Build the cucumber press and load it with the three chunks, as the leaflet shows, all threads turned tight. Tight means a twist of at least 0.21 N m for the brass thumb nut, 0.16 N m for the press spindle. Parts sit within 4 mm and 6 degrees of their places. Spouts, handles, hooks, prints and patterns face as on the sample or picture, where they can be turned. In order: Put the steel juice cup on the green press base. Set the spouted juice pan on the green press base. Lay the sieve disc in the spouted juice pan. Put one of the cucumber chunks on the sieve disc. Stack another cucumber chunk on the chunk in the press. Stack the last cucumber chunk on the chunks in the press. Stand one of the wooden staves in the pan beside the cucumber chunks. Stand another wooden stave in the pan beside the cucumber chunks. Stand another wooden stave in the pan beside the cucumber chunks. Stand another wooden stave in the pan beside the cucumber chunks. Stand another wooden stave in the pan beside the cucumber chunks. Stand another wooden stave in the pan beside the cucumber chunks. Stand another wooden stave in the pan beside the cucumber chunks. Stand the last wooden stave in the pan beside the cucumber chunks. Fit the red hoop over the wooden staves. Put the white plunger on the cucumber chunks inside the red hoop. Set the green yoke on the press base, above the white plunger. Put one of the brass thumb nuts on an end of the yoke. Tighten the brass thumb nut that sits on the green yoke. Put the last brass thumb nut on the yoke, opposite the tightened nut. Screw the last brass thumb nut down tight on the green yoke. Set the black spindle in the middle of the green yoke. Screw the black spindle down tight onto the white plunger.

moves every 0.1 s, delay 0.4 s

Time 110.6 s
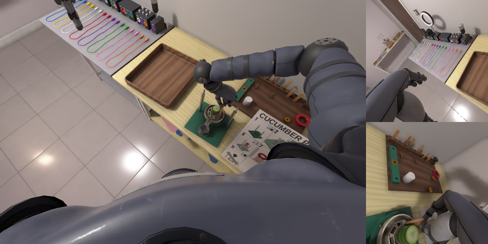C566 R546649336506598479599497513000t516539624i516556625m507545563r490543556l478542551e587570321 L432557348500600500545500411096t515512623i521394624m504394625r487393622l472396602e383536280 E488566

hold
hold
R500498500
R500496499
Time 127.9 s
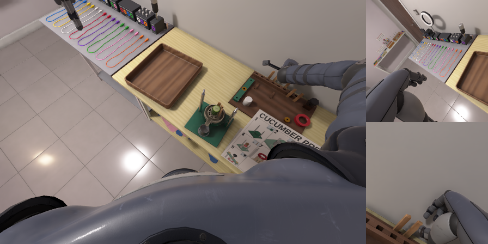C566 R636661393524593529559463571007t515531624i516563625m506543574r490540566l479539560e610569306 L432557348500600500545500411096t515512623i521394624m504394625r487393622l472396602e383536280 E488566

R502510503500498500500
R501510501
R500509500
hold
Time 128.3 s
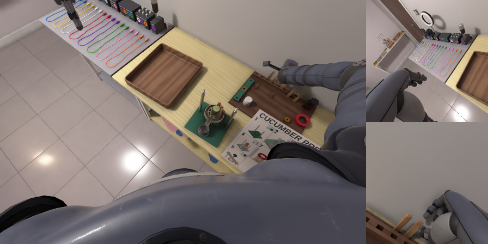C566 R636663394523593529557463573007t515531624i516563625m506543574r490540566l479539560e608571306 L432557348500600500545500411096t515512623i521394624m504394625r487393622l472396602e383536280 E488566

hold
hold
Rt500504500i500496500
hold
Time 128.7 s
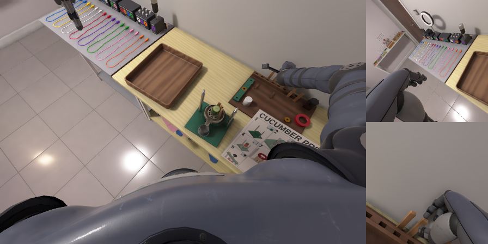C566 R637667395523593529557463573007t515531624i516563625m506543574r490540566l479539560e606575307 L432557348500600500545500411096t515512623i521394624m504394625r487393622l472396602e383536280 E488566

Ri500496500
Rt500503500i500496500
Rt500503500
Rt500502499i500498499
Rt501506498i501493497m500500498r500500499l500500498
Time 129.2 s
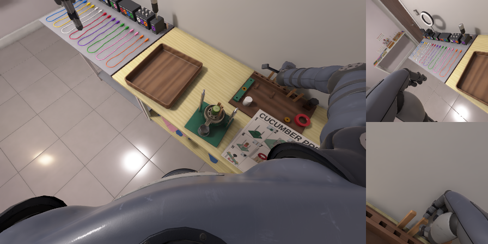C566 R637667395523593530557463573001t515535624i516559625m506543574r490540566l479539560e606575307 L432557348500600500545500411096t515512623i521394624m504394625r487393622l472396602e383536280 E488566

Rt502510497i502490496m500500497r500500497
R500498500m500500497l501500497
R500494500t501509497m500500497r500500497
R500490500m500500497r500500497l501501497
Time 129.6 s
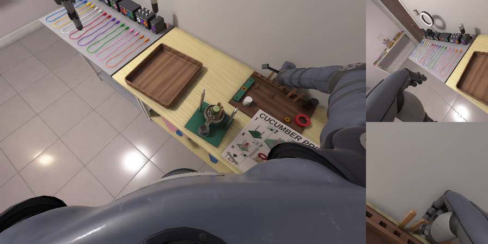C566 R637667395523593530557463573000t515537624i516556625m506543574r490540566l479539559e606575307 L432557348500600500545500411096t515512623i521394624m504394625r487393622l472396602e383536280 E488566

R500486499m500500497
R500486499m500500497r500500497l500500498e508486499
R500487500m500500497l500500498
R500492500m500500497r499501497l500500498
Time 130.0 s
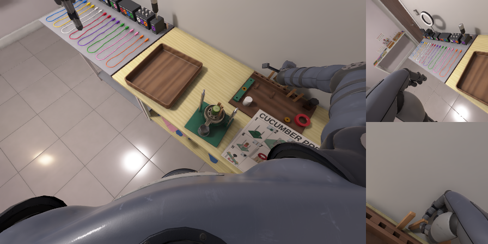C566 R637665395523593530557463573000t515538623i517555624m506544570r491540562l479539556e607573306 L432557348500600500545500411096t515512623i521394624m504394625r487393622l472396602e383536280 E488566

R500496500
Rm500500497l500501498
hold
Rm500501498r500501499l500501499
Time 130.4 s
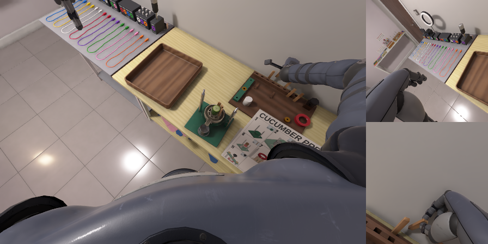C566 R637659395523593530557463573000t515538623i517555624m507544566r490540558l479540553e610568306 L432556348500600500545500411096t515512623i521394624m504394625r487393622l472396602e383536280 E488566

hold
R500499500
R500494500r500502499l500501500
R499486499
R495474497500499500500
R489465495500498500500
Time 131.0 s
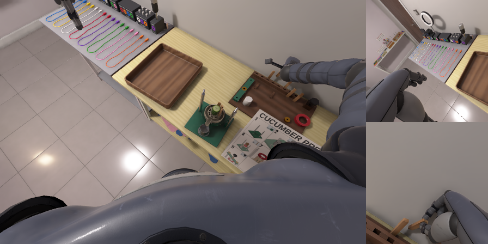C566 R637659395523593530557463573000t515538623i517555624m507545563r490542557l478541551e610568305 L432556348500600500545500411096t515512623i521394624m504394625r487393622l472396602e383536280 E488566

R479466488498495501500e521473483
R467473482497492502500e519476482
R459484478497491502500
R454493476496490502500
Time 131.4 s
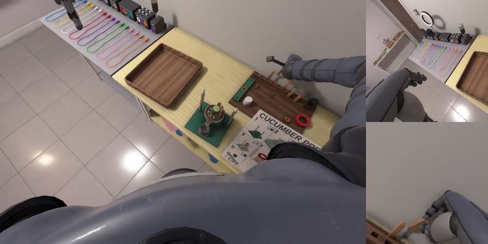C566 R636653394523593530556463574000t515538623i517555624m507545563r490543556l478542551e614563303 L432556348500600500545500411096t515512623i521394624m504394625r487393622l472396602e383536280 E488566

R452499476496489502500
R452500476496489502500
R452501475495490502500
R452500475495490502500
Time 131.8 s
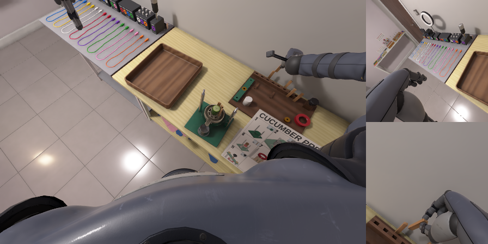C566 R623642388519594529550466580000t515538623i517555624m507545563r490543556l478542551e622554296 L432556348500600500545500411096t515512623i521394624m504394625r487393622l472396602e383536280 E488566

R452500475496489502500
R453500475496489501500
R453500475495489501500
R452500476495489501500
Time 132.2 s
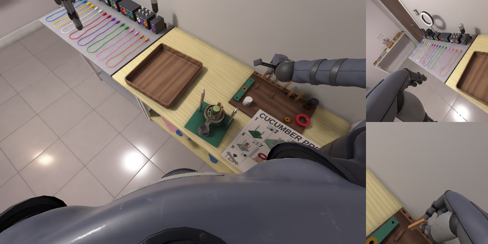C566 R600642376511596525536473589000t515538623i517555624m507545563r490543556l478542551e625553291 L432556348500600500545500411096t515512623i521394624m504394625r487393622l472396602e383536280 E488566

R452501476495490501500e491502513
R452501475496490500500e489502516
R451500476496489500500e488503517
R452500476495489500500e486502519
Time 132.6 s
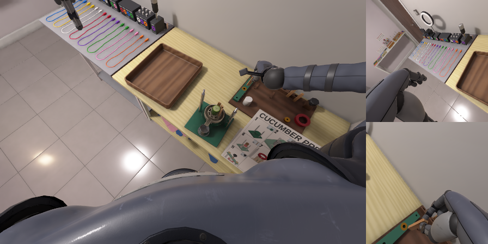C566 R582642366507598521523478595000t515538623i517555624m507545563r490543556l478542551e625553292 L432556348500600500545500411096t515512623i521394624m504394625r487393622l472396602e383536280 E488566

R453500476495490500500
R455501477496491500500
R462505480496492500500
R471507485497493500500
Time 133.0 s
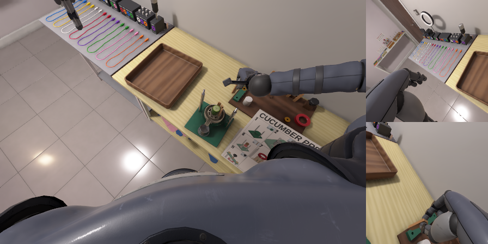C566 R559642354504599515506485599000t515538623i517555624m507545563r490543556l478542551e619554300 L432556348500600500545500411096t515512623i521394624m504394625r487393622l472396602e383536280 E488566

R485510490e488506510
R495512493
R501510492
R502505491
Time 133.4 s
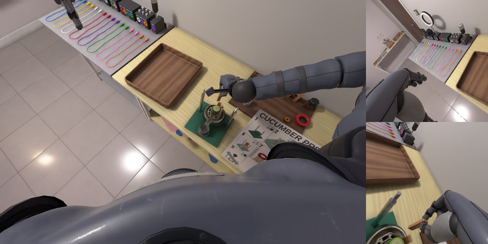C566 R543642346503599510495490599000t515538623i517555624m507545563r490543556l478542551e613557306 L432556348500600500545500411096t515512623i521394624m504394625r487393622l472396602e383536280 E488566

R501501494
hold
R500500500
hold
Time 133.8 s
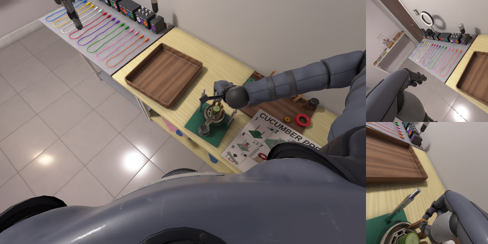C566 R539647342502600508492492599000t515538623i517555624m507545563r490543556l478542551e610560309 L432556348500600500545500411096t515512623i521394624m504394625r487393622l472396602e383536280 E488566

hold
Rt502509497i501492498
hold
R501500500500501500500
